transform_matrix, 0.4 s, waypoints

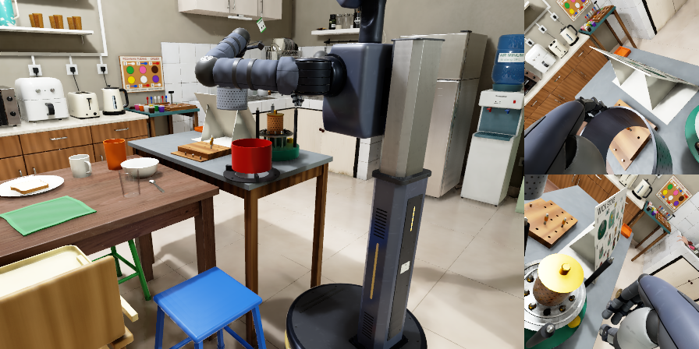R 546 -158 1049, 0 0 -100, 99 15 0, 6, tips 15 36 124, 21 58 126, 4 58 125, -12 58 122, -28 60 109. L 624 146 1126, -1 0 -100, -100 9 1, 96, tips 16 25 117, 21 -118 117, 4 -119 117, -12 -115 116, -27 -108 99. Base. Camera -681 945 1248, 77 -56 -32, -59 -81 0
right matrix: -0.153 0.988 0.000 0.546 0.988 0.153 -0.003 -0.158 -0.003 -0.001 -1.000 1.049; gripper: 0.006; thumb: 0.015 0.036 0.124; index: 0.021 0.058 0.126; middle: 0.004 0.058 0.125; ring: -0.012 0.058 0.122; little: -0.028 0.060 0.109
left matrix: -0.090 -0.996 -0.009 0.624 -0.996 0.090 -0.004 0.146 0.005 0.009 -1.000 1.126; gripper: 0.096; thumb: 0.016 0.025 0.117; index: 0.021 -0.118 0.117; middle: 0.004 -0.119 0.117; ring: -0.012 -0.115 0.116; little: -0.027 -0.108 0.099
base: 0.000 0.000 0.000

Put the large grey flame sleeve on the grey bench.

right matrix: -0.194 0.981 0.001 0.567 0.981 0.194 0.002 -0.095 0.002 0.001 -1.000 1.052; index: 0.021 0.057 0.126; ring: -0.012 0.059 0.122; little: -0.027 0.060 0.109
left matrix: -0.086 -0.996 -0.009 0.628 -0.996 0.086 -0.002 0.166 0.003 0.009 -1.000 1.044; thumb: 0.013 0.022 0.118; index: 0.020 -0.109 0.121; middle: 0.004 -0.114 0.119; ring: -0.012 -0.110 0.119; little: -0.028 -0.111 0.097
